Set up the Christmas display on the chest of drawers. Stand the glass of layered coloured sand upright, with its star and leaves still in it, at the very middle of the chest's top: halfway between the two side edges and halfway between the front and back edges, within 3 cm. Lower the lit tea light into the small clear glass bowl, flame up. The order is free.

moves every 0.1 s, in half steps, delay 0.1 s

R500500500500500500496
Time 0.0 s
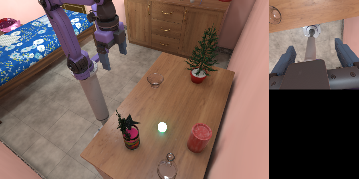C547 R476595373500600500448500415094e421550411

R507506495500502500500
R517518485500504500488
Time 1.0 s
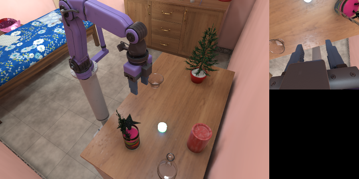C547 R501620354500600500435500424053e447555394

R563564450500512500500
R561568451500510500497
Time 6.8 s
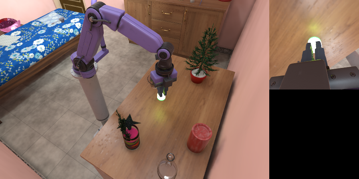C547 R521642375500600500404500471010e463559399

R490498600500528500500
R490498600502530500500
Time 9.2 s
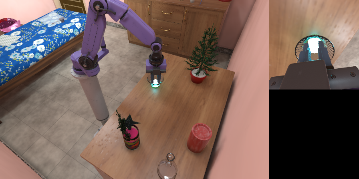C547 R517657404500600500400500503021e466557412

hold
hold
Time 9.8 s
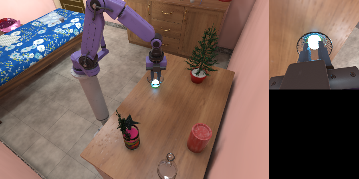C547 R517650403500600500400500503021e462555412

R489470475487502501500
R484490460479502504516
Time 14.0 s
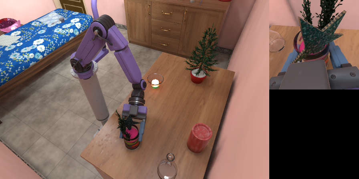C547 R486650320481539410402499520063e469569387

hold
hold
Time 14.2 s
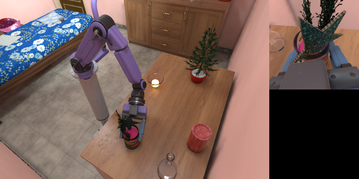C547 R486650320482539410402500520063e469569387

hold
hold
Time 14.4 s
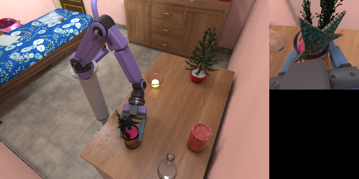C547 R486650320482539410402499520063e469569387

hold
R500486500
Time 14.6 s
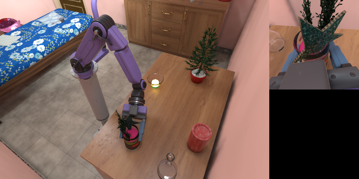C547 R486650320482539410402499520063e469569387

R502470502
R513460507498498500500
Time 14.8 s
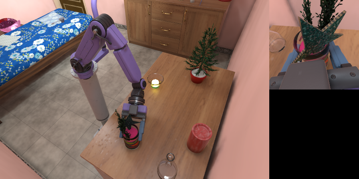C547 R487646321482540410402500520063e467566388

R526464513
R546476524498496500500
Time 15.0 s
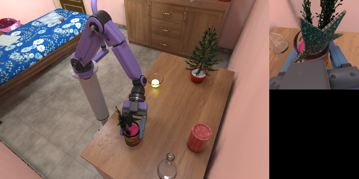C547 R489644322482539410402500519063e466565391

R564490536500494500500
R579496543500494500500
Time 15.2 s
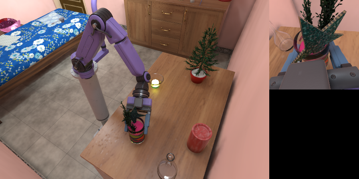C547 R498642327485540409401500516063e469565394

R586498546498492500500
R588500549498492500500
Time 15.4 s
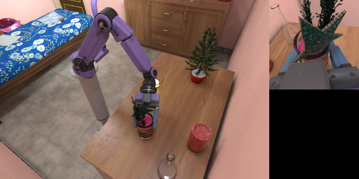C547 R508643332488539409401500514063e474567397

R590498549500492500500
R588498549500492500500
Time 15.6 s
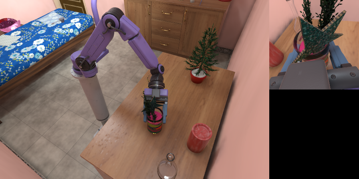C547 R515643336489539409401500512063e479569401

R583500552500492500500
R569498559498492500500
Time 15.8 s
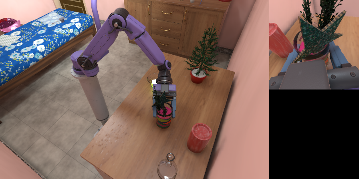C547 R524643342492539408400500509063e484571405

R553498568498492500500
R531500578500494500500
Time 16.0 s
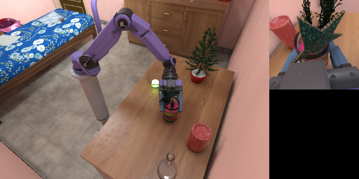C547 R531643350495539408400500506063e487572409

R514500582500494500500
R502502570
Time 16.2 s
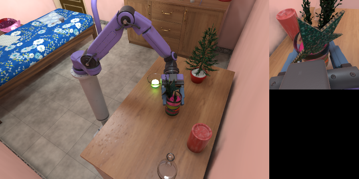C547 R532643359497539408400500503063e488571415

R500506551500498500500
R498514528
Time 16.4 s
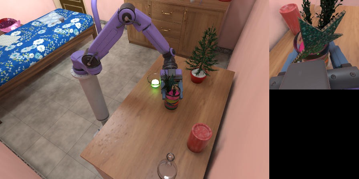C547 R532644365498539408400500503063e489571418

R499518514
R499512504
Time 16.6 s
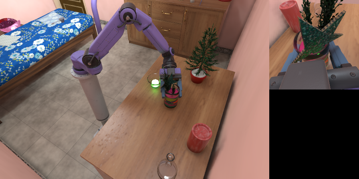C547 R532646367498539408400500503063e490572419

R500504502
hold
